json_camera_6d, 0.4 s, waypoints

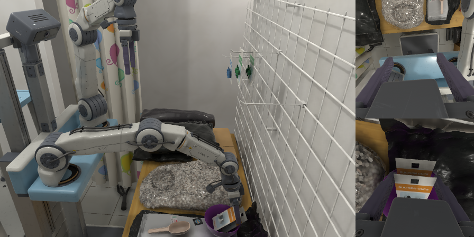R 230 371 1064, 22 87 44, 2 45 -89, 69. L -176 -190 1007, 0 89 45, -6 45 -89, 80. Camera 918, 0 -89 -45
{"right": {"position": [0.230, 0.371, 1.064], "rotation": [0.976, -0.203, -0.078, 0.022, 0.451, -0.892], "gripper": 0.069}, "left": {"position": [-0.176, -0.190, 1.007], "rotation": [0.998, 0.023, -0.052, -0.057, 0.450, -0.891], "gripper": 0.080}}

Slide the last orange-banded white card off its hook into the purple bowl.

{"right": {"position": [0.232, 0.379, 1.068], "rotation": [0.974, -0.210, -0.085, 0.021, 0.457, -0.889], "gripper": 0.080}, "left": {"position": [-0.176, -0.190, 1.007], "rotation": [0.998, 0.024, -0.052, -0.057, 0.450, -0.891], "gripper": 0.080}}
